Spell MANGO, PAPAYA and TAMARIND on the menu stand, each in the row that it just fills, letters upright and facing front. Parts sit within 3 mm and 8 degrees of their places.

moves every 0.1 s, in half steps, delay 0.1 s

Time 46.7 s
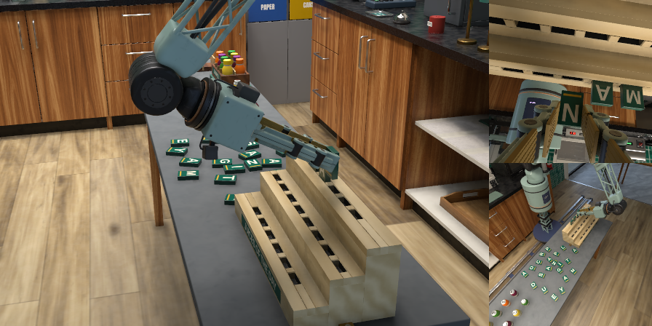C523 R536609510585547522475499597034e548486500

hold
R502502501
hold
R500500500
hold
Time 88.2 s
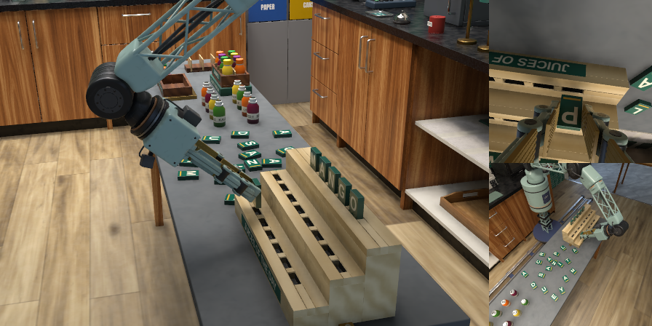C523 R500635535572567517477500597034e538515519

hold
hold
R500504500
R500508500
R500510500
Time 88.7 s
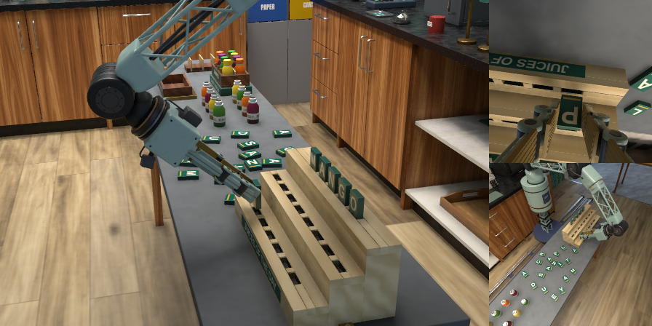C523 R500636536572567517477500597034e538515519

R501512498
R501512498
R500510500
R499510502
R500510500
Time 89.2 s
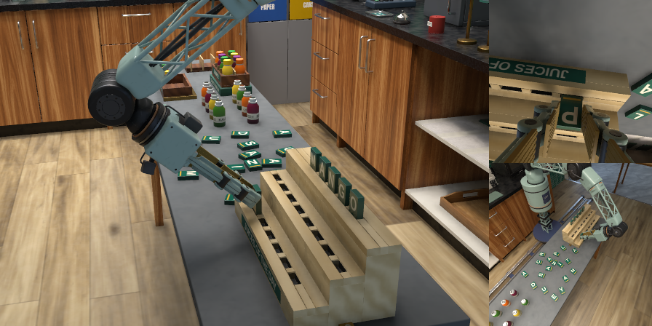C523 R500639535572567517477500597034e538517519

R500510500
R500510500
R500510500
R500510500
R500508500
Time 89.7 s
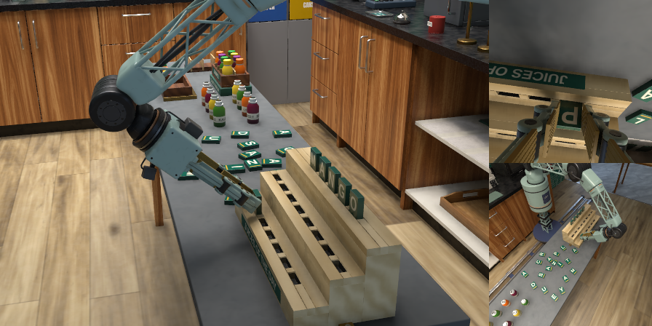C523 R500642535572567517477500597034e537519519

hold
R500504500
hold
R500500500500500500500
hold
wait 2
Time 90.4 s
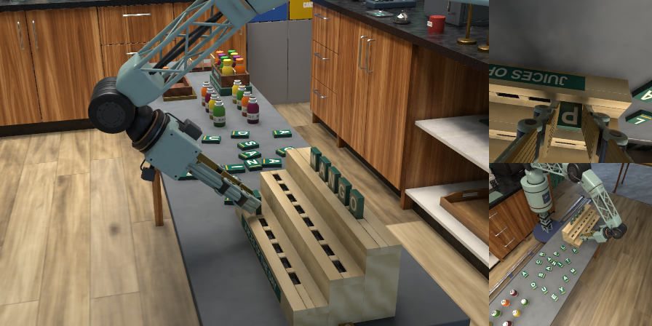C523 R500642535572567517477500597034e537520518

hold
R500500500500500500510
R500500500500500500505
hold
hold
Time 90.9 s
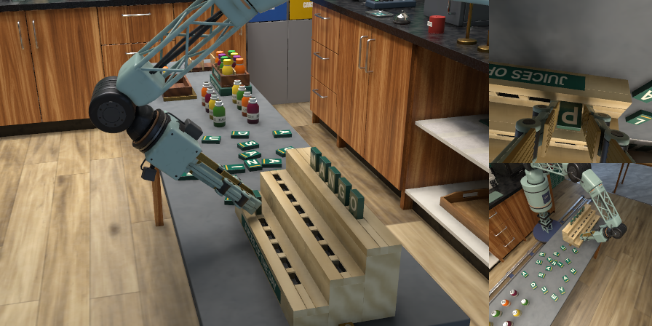C523 R500642535572567517477500597044e537520518

hold
hold
R496500499
R488498499
R474490495
R455476494500500503500
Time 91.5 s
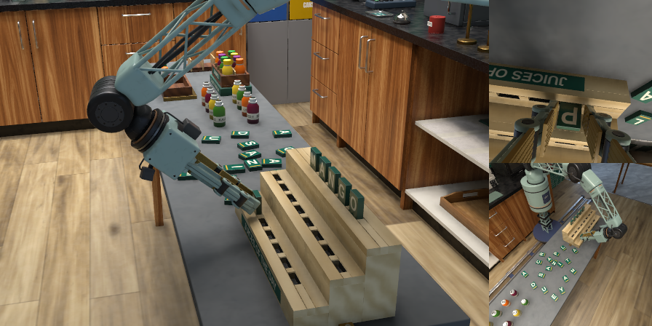C523 R498641535572567517477500597040e537523518

R449472512504500511500
R461482546508500523500
R473492570509500534500
R478496576509500539500
R478498576509500542500
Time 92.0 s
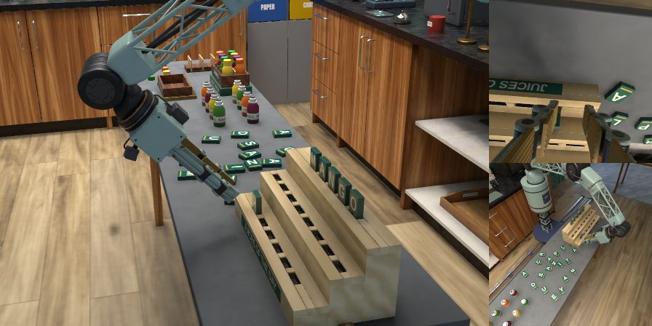C523 R487637545559578521478490597040e540509523

R480502577507500540500
R483500577506500542500
R480502577505502541500
R481500576503502542500
R481504576502502541500
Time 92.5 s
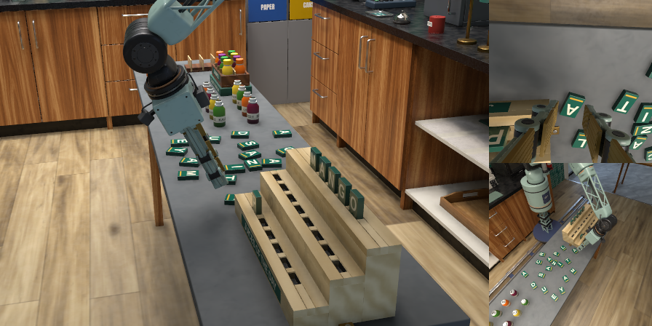C523 R482638566530592525486478597040e549484535

R484504575500502540500
R481506576499502542500
R483506577497504540500
R484506575497504540500
R482510574496504539500
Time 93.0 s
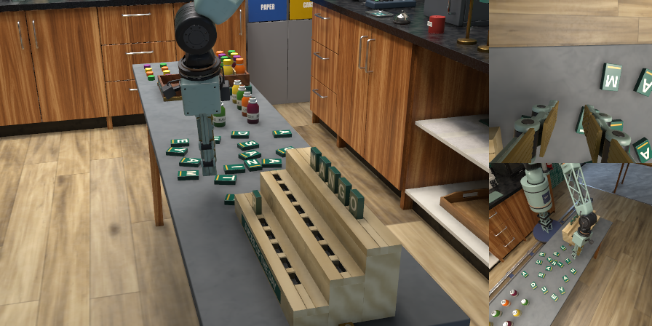C523 R477640584500597524497476597040e557472546

R483510572494506538500
R484508575493506540500
R484512575493506540500
R483512572491506538500
R483512570490506537500
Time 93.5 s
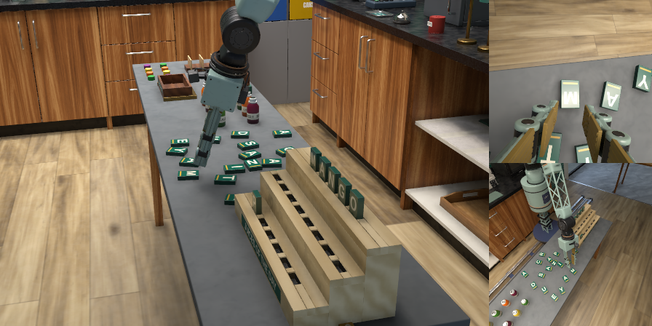C523 R472643604467592520510482598040e564468564

R484510568490506537500
R485508566491504536500
R488510556492504531500
R491510546494504525500
R493506532494502518500
